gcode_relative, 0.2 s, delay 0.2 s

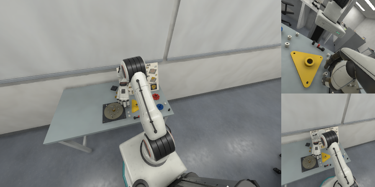R 517 -1 30, -6 2 -100, -90 43 6, 31, tips 21 40 177, 34 92 178, 9 93 178, -14 57 94, -31 55 84. Camera 10 121 804, 56 -30 -77, -47 -88 0

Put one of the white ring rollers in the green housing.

G91 G1 X-0.6 Y-0.2 Z-0.2 A0.0 B0.0 C0.0 S30.8
